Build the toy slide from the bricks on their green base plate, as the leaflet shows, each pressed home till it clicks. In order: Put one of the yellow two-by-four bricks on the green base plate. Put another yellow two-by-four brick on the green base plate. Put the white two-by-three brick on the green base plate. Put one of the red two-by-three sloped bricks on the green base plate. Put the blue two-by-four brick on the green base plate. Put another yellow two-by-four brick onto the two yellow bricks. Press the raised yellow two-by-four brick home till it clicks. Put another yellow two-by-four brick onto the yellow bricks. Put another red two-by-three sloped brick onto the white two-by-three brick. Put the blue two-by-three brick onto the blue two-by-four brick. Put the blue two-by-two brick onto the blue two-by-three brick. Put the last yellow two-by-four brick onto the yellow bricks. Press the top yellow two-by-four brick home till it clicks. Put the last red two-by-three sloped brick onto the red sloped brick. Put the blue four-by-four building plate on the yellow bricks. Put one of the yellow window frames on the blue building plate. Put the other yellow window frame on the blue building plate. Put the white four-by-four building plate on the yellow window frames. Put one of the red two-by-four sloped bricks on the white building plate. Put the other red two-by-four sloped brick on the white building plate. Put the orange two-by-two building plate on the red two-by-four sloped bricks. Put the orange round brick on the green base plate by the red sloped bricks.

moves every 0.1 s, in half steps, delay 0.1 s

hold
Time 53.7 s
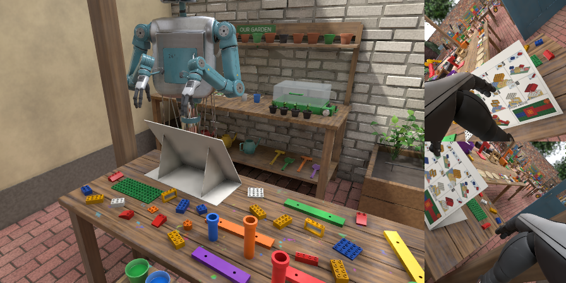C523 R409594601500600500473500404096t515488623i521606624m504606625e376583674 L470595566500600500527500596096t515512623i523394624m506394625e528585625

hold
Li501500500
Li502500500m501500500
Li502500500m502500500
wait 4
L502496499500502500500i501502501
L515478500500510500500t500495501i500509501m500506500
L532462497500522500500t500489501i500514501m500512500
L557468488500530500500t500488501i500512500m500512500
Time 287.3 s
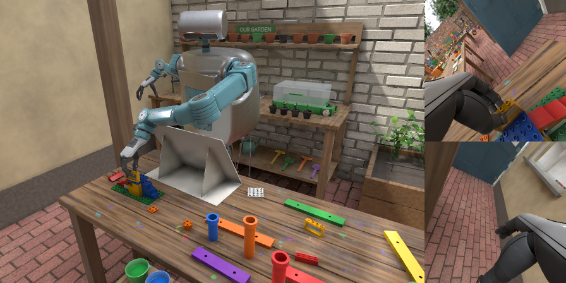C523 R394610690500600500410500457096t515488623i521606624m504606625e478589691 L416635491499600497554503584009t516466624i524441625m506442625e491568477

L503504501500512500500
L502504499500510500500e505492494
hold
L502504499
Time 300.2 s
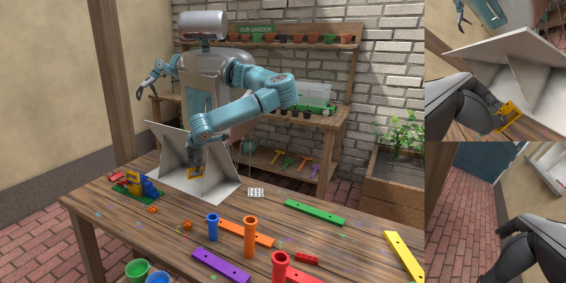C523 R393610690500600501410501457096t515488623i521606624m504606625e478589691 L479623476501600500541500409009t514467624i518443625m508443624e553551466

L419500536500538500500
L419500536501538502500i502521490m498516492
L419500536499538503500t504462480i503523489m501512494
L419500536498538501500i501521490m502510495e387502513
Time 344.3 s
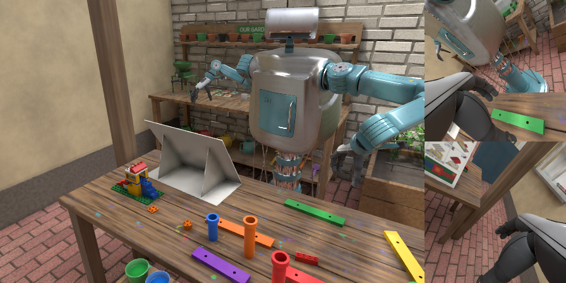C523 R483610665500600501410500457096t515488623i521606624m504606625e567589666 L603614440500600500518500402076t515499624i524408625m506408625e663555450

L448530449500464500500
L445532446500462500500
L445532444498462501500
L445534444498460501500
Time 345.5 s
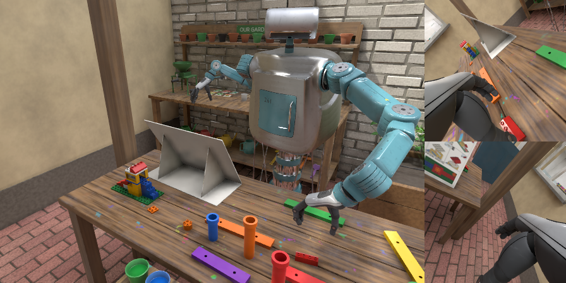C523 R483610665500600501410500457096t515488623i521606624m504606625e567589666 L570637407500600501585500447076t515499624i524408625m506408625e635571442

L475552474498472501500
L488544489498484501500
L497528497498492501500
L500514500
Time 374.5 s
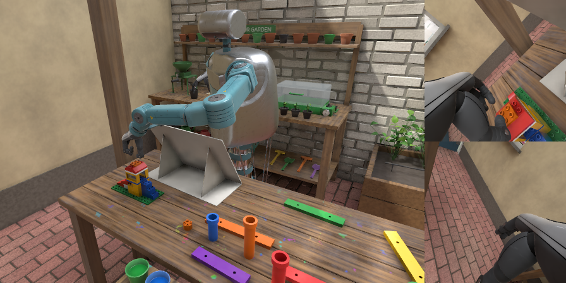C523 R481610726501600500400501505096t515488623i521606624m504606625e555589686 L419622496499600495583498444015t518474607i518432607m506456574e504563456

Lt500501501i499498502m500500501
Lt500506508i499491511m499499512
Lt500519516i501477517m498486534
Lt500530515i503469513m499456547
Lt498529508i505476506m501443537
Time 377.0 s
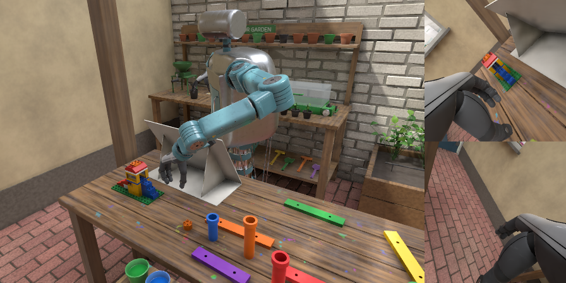C523 R480610726499600500400499505096t515488623i521606624m504606625e555589686 L467624448499600499579500439042t516482624i524425625m506425625e546550452

L540580461501504499500t500501500
L524580475
L511570488
L504554496
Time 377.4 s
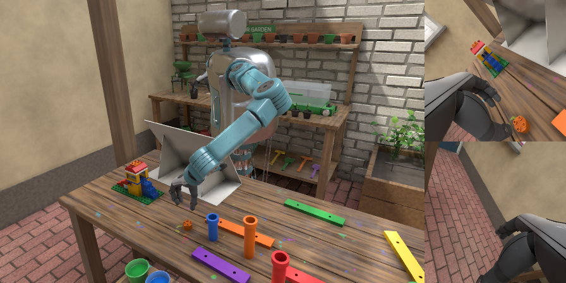C523 R480610725499600500400499505096t515488623i521606624m504606625e555589686 L474640441500600500578500437044t515483624i524424625m506424625e543553452

L501536499
L500520500
hold
L500502500
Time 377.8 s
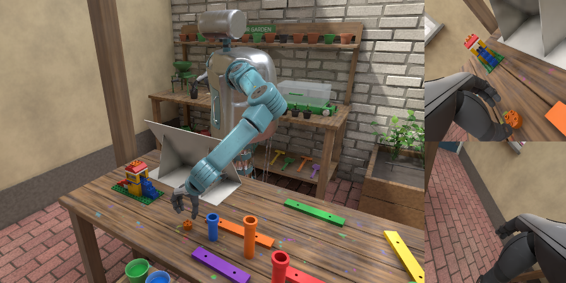C523 R480610725499600500400499505096t515488623i521606624m504606625e555589686 L474647440500600500578500437044t515483624i524424625m506424625e540556451

hold
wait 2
L500516500500502500500
L500534503
L500544503
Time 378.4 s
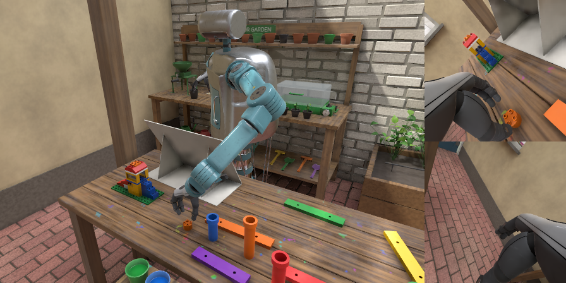C523 R480610726499600500400499505096t515488623i521606624m504606625e555589686 L475649440500600500577500437044t515483624i524424625m506424625e539557451

L500542500
L500534500
L500524500
L500514500
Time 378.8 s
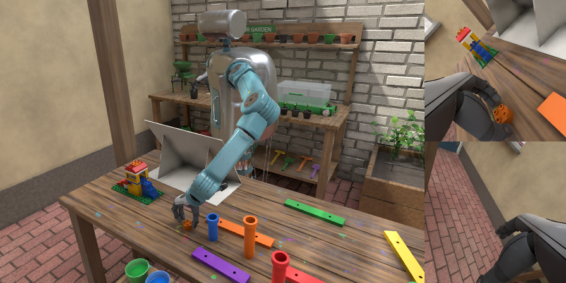C523 R480610725499600500400499505096t515488623i521606624m504606625e555589686 L474657440500600500577500437044t515483624i524424625m506424625e535561451

hold
hold
Lt500497500i500502500m500503500
Lt500495500i500504500m500505500
Lt500495500i500504500m500505500
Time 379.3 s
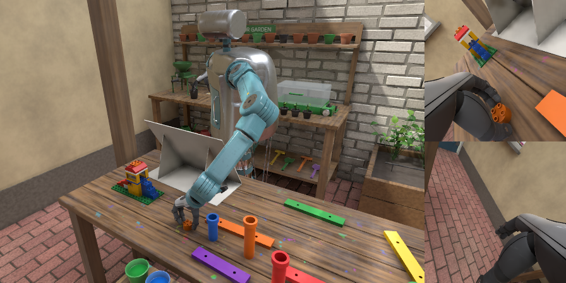C523 R480610725499600500400499505096t515488623i521606624m504606625e555589686 L475658440500600500577500437042t515482624i524425625m506425625e534562452

Lt500495500i500504500m500505500
Lt500496500i500504500m500505500
Lt500496500i500504500m500505500
Lt500496500i500504500m500505500
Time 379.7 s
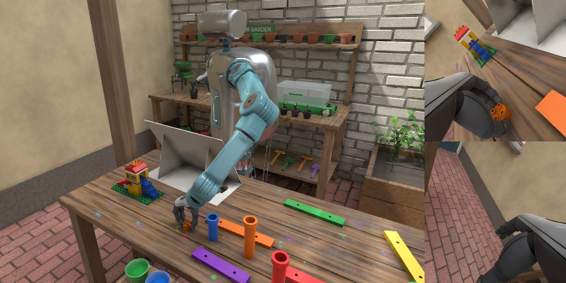C523 R480610725499600500400499505096t515488623i521606624m504606625e555589686 L474658440500600500577500437030t515476624i524430625m506432625e534562451

Lt500501500i500504500m500501500
Li500504501m500499500
Lt500493499i500502500m500504499
Lt502477494i499507498m500511496
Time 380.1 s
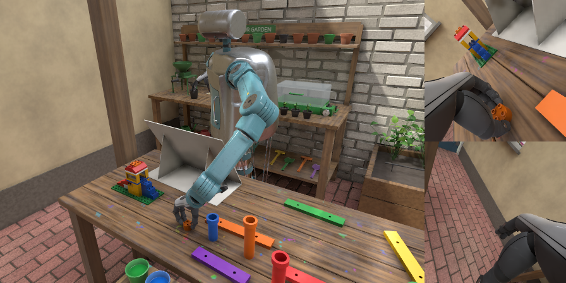C523 R480610725499600500400499505096t515488623i521606624m504606625e555589686 L474658440500600500577500437029t515477625i524434626m506433626e534562451

Lt502474493i499508497m499512496
L500496500t502473491i498511496m499513495
L497470503t502473490i498512496m499514494
L490442504
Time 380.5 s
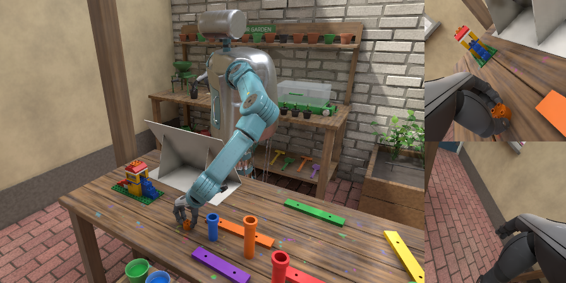C523 R480610725499600500400499505096t515488623i521606624m504606625e555589686 L475658441500600500577500437024t516473624i524434625m506434625e534562451

L469426512500498500500
L444428524t502474491i498513496
L422446536501498499500
L406466543501496499500
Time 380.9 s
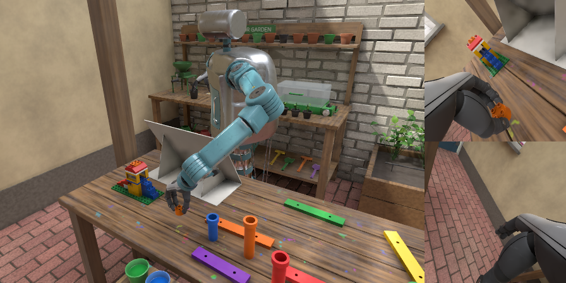C523 R480610726499600500400499505096t515488623i521606624m504606625e555589686 L466643444500600500578500437024t516473624i523434625m506434625e538557451

L401484549
L399494553500498503500
L401498554500498503500
L401498557500496500500e421516510
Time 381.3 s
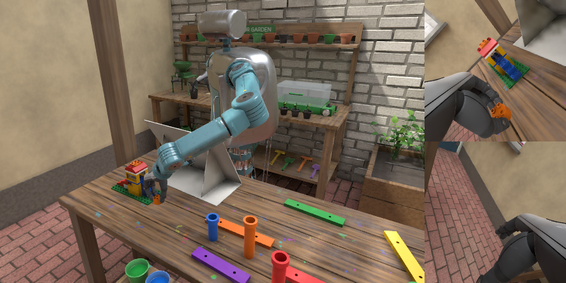C523 R480610725499600500400499505096t515488623i521606624m504606625e555589686 L446640454500600500579500439024t516473624i523434625m506434625e527561451

L404500560500496500500
L405500561
L409502566500498500500t502472490i499514496m500515494
L412500568500498500500t501474491i499513496m500514494
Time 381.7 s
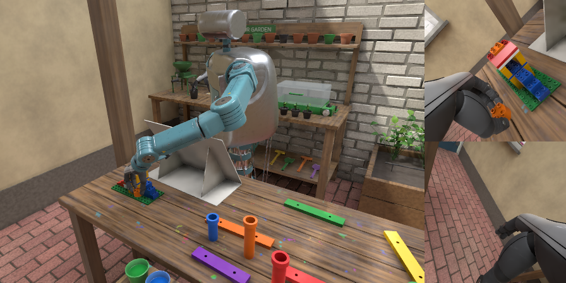C523 R480610725499600500400499505096t515488623i521606624m504606625e555589686 L425640467500600500580500441024t516473624i523434625m506434625e511565454

L412498571499496501500
L412500571
L409498568e415506551
L409498566500498500500t502472490i498513496m499515494e416504561
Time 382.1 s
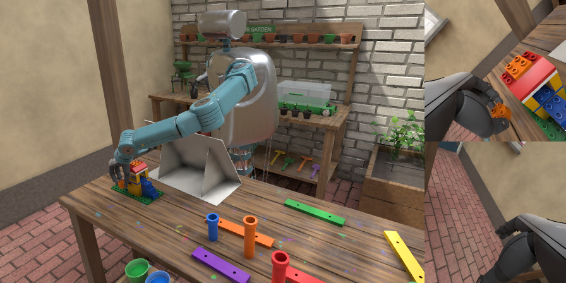C523 R480610725499600500400499505096t515488623i521606624m504606625e555589686 L407640481501600500582500442024t515473624i524434625m506434625e494568462

L422500575500496500500t502474491m500514494e429504559
L444506585t502471489i497514495m500516493e445504552
L466518581500498503500t503467486i497516494m500518492
L484530568500498503500t502473490i498513496m499515494
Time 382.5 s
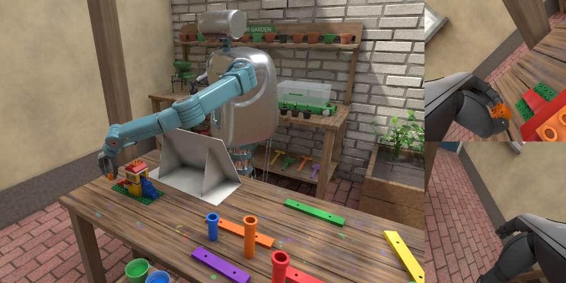C523 R480610726499600500400499505096t515488623i521606624m504606625e555589686 L392641498501600500583499444024t515473624i524434625m507434625e478569474

L498540542t502474491i498512496m499514494
L502538518
L503528503
L501514501
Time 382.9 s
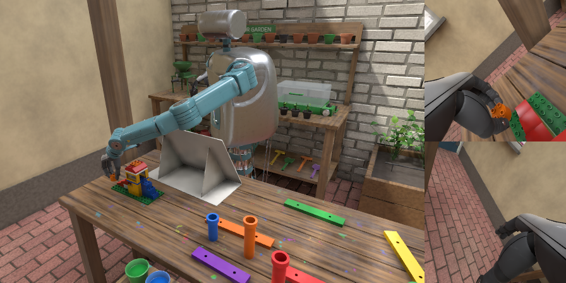C523 R480610725499600500400499505096t515488623i521606624m504606625e555589686 L391648505500600500583500444024t515473624i524434625m507434625e475573479

hold
hold
L500500500
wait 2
L500502497497498500500
L501504496496498502500
